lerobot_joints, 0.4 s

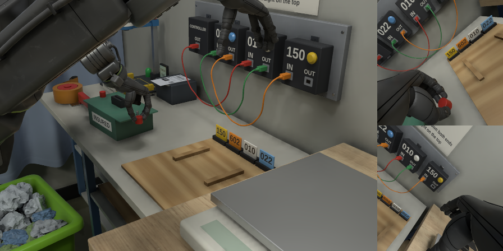R joints 138 42 -118 102 94 -68 58, 543 -169 345, 0 0 -100, 100 0 0, 81, tips 13 -10 103, 18 89 104, 3 90 105, -11 90 102, -24 88 86. L joints 122 37 -133 132 54 -65 113, 454 136 116, -1 -1 -100, -99 -14 1, 13, tips 13 -27 104, 20 -52 105, 5 -53 105, -9 -34 48, -18 -35 43. Torso joints 691. Base. Camera 75 -754 512, 47 79 -40, 86 -52 -1
{"right_j1.pos": 138.4, "right_j2.pos": 41.6, "right_j3.pos": -118.2, "right_j4.pos": 102.2, "right_j5.pos": 94.3, "right_j6.pos": -68.2, "right_j7.pos": 57.7, "right_grip.pos": 100, "right_thumb_x.pos": 12.5, "right_thumb_y.pos": -10.4, "right_thumb_z.pos": 103.3, "right_index_x.pos": 17.7, "right_index_y.pos": 89.0, "right_index_z.pos": 104.3, "right_middle_x.pos": 3.3, "right_middle_y.pos": 89.6, "right_middle_z.pos": 105.3, "right_ring_x.pos": -10.5, "right_ring_y.pos": 89.9, "right_ring_z.pos": 102.2, "right_little_x.pos": -23.7, "right_little_y.pos": 87.8, "right_little_z.pos": 85.8, "left_j1.pos": 121.8, "left_j2.pos": 37.0, "left_j3.pos": -133.2, "left_j4.pos": 132.2, "left_j5.pos": 54.0, "left_j6.pos": -65.2, "left_j7.pos": 113.0, "left_grip.pos": 16, "left_thumb_x.pos": 12.7, "left_thumb_y.pos": -26.7, "left_thumb_z.pos": 104.1, "left_index_x.pos": 20.0, "left_index_y.pos": -51.7, "left_index_z.pos": 105.1, "left_middle_x.pos": 4.8, "left_middle_y.pos": -52.6, "left_middle_z.pos": 105.3, "left_ring_x.pos": -8.7, "left_ring_y.pos": -34.5, "left_ring_z.pos": 47.8, "left_little_x.pos": -18.4, "left_little_y.pos": -35.2, "left_little_z.pos": 43.2, "t1.pos": 690.6, "forward.pos": 0.0, "left.pos": 0.0, "turn_left.pos": 0.0}

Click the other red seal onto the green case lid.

{"right_j1.pos": 138.4, "right_j2.pos": 41.6, "right_j3.pos": -118.2, "right_j4.pos": 102.1, "right_j5.pos": 94.3, "right_j6.pos": -68.3, "right_j7.pos": 57.7, "right_grip.pos": 100, "right_thumb_x.pos": 12.5, "right_thumb_y.pos": -10.3, "right_thumb_z.pos": 103.3, "right_index_x.pos": 17.8, "right_index_y.pos": 89.0, "right_index_z.pos": 104.3, "right_middle_x.pos": 3.3, "right_middle_y.pos": 89.6, "right_middle_z.pos": 105.3, "right_ring_x.pos": -10.6, "right_ring_y.pos": 89.9, "right_ring_z.pos": 102.2, "right_little_x.pos": -23.7, "right_little_y.pos": 87.8, "right_little_z.pos": 85.8, "left_j1.pos": 117.7, "left_j2.pos": 58.3, "left_j3.pos": -127.6, "left_j4.pos": 126.6, "left_j5.pos": 54.3, "left_j6.pos": -63.5, "left_j7.pos": 87.2, "left_grip.pos": 0, "left_thumb_x.pos": 13.2, "left_thumb_y.pos": -38.8, "left_thumb_z.pos": 100.6, "left_index_x.pos": 18.9, "left_index_y.pos": -45.2, "left_index_z.pos": 103.1, "left_middle_x.pos": 4.7, "left_middle_y.pos": -45.7, "left_middle_z.pos": 102.7, "left_ring_x.pos": -8.7, "left_ring_y.pos": -35.5, "left_ring_z.pos": 46.8, "left_little_x.pos": -18.0, "left_little_y.pos": -34.8, "left_little_z.pos": 43.3, "t1.pos": 690.4, "forward.pos": 0.0, "left.pos": 0.0, "turn_left.pos": 0.0}
